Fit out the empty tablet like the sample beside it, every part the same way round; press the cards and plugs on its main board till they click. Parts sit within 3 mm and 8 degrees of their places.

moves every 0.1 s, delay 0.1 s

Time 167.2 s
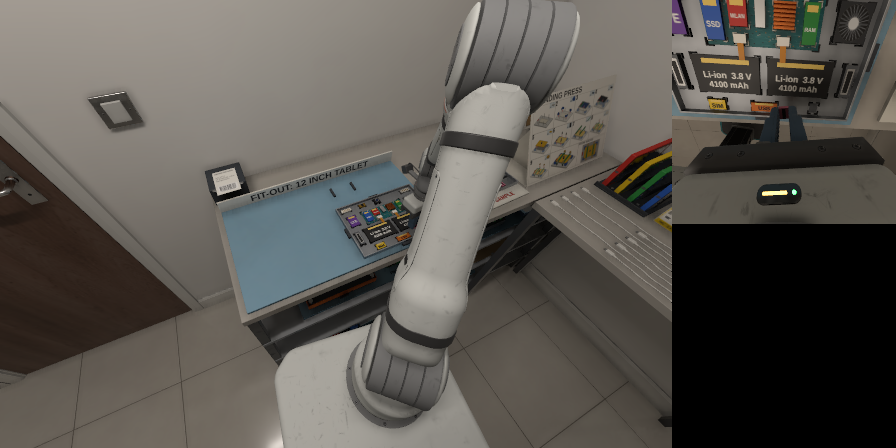C551 R562662380499600499585502552013e545529327 E483552

R520510507500507499500
R510506503
R503502501
hold
hold
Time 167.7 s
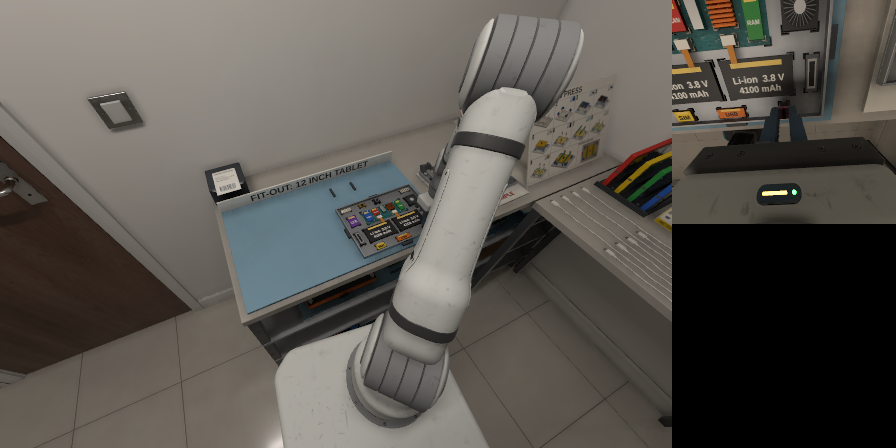C551 R572666383500600499590501543013e551533331 E483552

hold
R500504500
R500508500
R500509500
R500507500
R500504499
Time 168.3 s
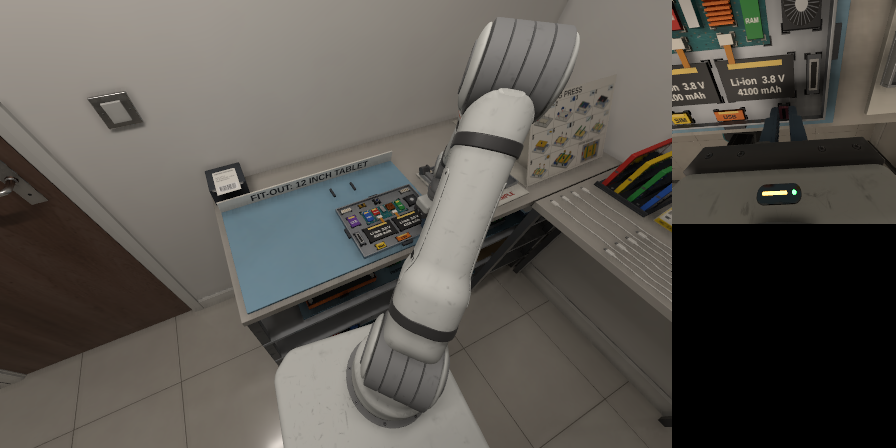C551 R572668383500600499590501543013e552534332 E483552

R500503499
hold
R500501500
hold
hold
R500500500500500500510
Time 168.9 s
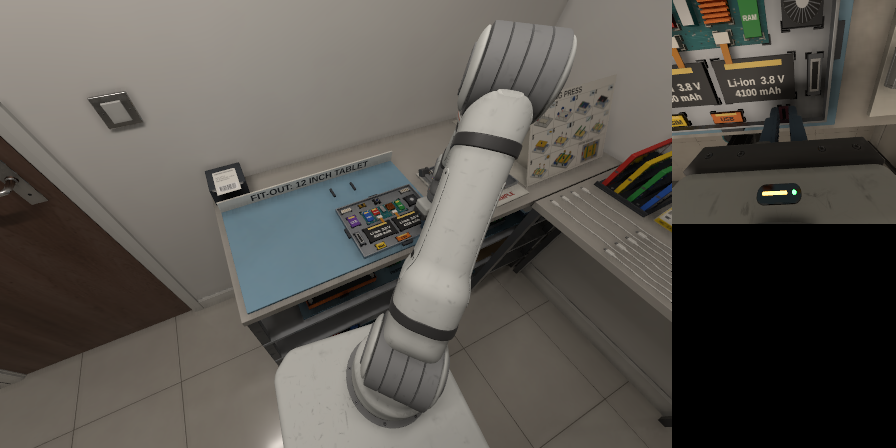C551 R572669383500600499590500543013e552535333 E483552

R500500500501500500505
hold
hold
hold
hold
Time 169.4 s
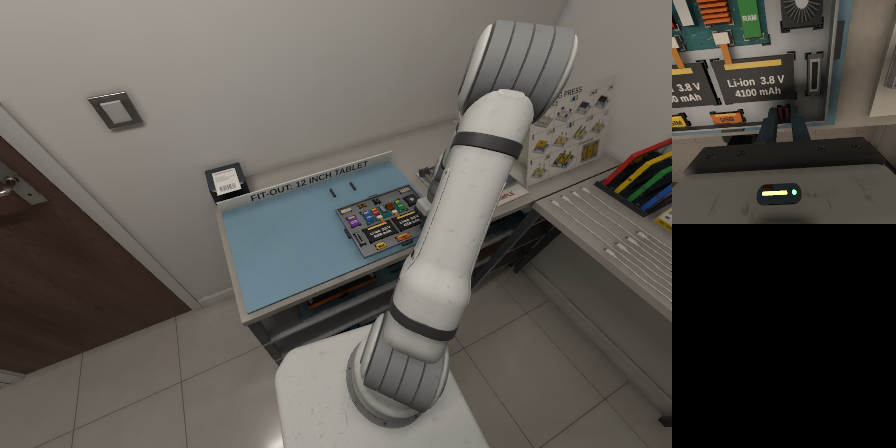C551 R572670383500600500590500543018e552534333 E483552

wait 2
R500490500
R499481501500500500490
R496479505
R491487511499500500482
R485494520
